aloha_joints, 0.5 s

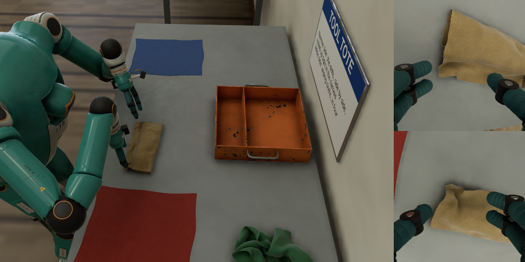R joints 69 54 -44 134 77 -98 -24, 358 -110 75, 7 16 -98, -36 93 13, 61, tips 0 -40 146, 12 38 147, -12 38 147. L joints 41 28 -16 143 -133 115 -15, 370 100 74, 32 -35 -88, 14 -90 40, 61, tips 0 40 146, 12 -38 147, -12 -38 147. Torso joints 441. Base. Camera 633 -927 1022, -3 70 -71, 100 4 0
[0.713, 0.497, -0.287, 2.493, -2.321, 2.007, -0.258, 0.48, 0.000, 0.040, 0.146, 0.012, -0.038, 0.147, -0.012, -0.038, 0.147, 1.204, 0.946, -0.772, 2.337, 1.348, -1.713, -0.424, 0.48, 0.000, -0.040, 0.146, 0.012, 0.038, 0.147, -0.012, 0.038, 0.147, 0.441, 0.000, 0.000, 0.000]

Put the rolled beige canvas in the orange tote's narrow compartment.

[0.916, 0.610, -0.434, 2.400, -2.218, 2.011, 0.222, 0.58, 0.000, 0.046, 0.146, 0.012, -0.045, 0.147, -0.012, -0.045, 0.146, 1.270, 0.938, -0.792, 2.240, 1.411, -1.727, -0.741, 0.59, 0.000, -0.046, 0.146, 0.012, 0.045, 0.147, -0.012, 0.045, 0.147, 0.440, 0.000, 0.000, 0.000]
